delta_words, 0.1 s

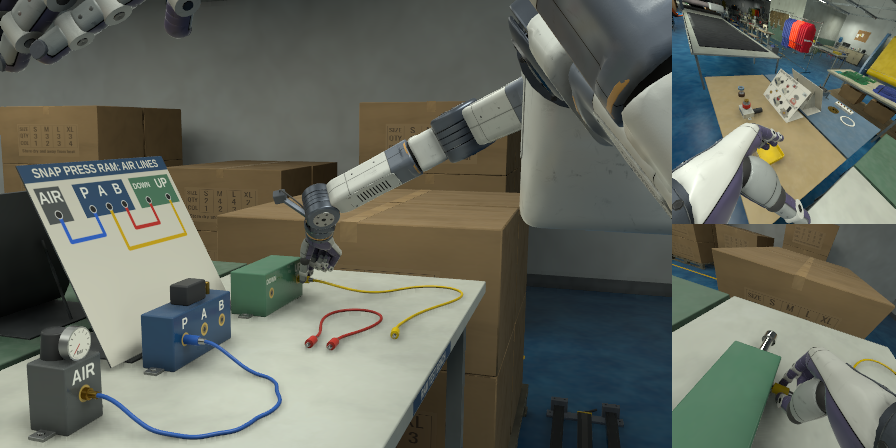R -71 334 1497, -35 92 15, 39 0 92, 0, tips 13 40 122, 15 64 126, 7 45 63, -10 43 56, -22 42 51. L -131 -59 384, -55 68 49, 59 -9 80, 96, tips 15 12 123, 21 -106 124, 4 -106 125, -13 -107 122, -28 -104 102. Base. Camera 387, 0 14 99, 100 0 0

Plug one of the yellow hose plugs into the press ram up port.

R left 13 down 1 near 3 ccw 1 tipleft 1t507532481i510456476m500500500r500500500l500500500 L left 4 down 2 tipaway 0 B500500500
